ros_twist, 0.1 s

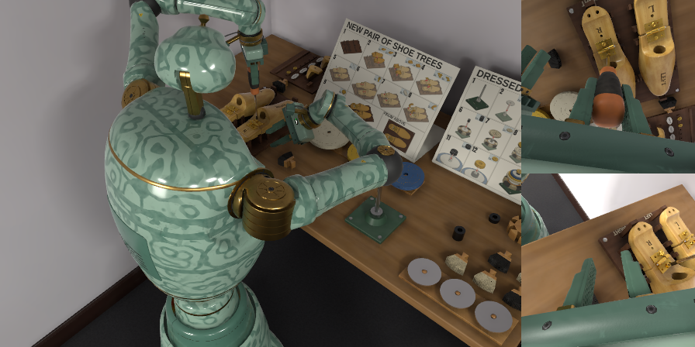R 376 116 961, -51 60 -62, 31 80 51, 33. L 421 250 1085, 0 0 -100, 46 89 0, 29. Base. Camera -345 -805 1982, 41 57 -71, 77 -63 -6

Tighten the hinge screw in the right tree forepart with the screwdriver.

right_twist: {linear: {x: 0.000, y: 0.000, z: 0.000}, angular: {x: 0.00, y: 0.00, z: 0.00}}
right_gripper: {position: 0.033}
left_twist: {linear: {x: 0.005, y: 0.001, z: 0.003}, angular: {x: 0.04, y: -0.03, z: 2.08}}
left_gripper: {position: 0.019}
cmd_vel: {linear: {x: 0.000, y: 0.000}, angular: {z: 0.00}}
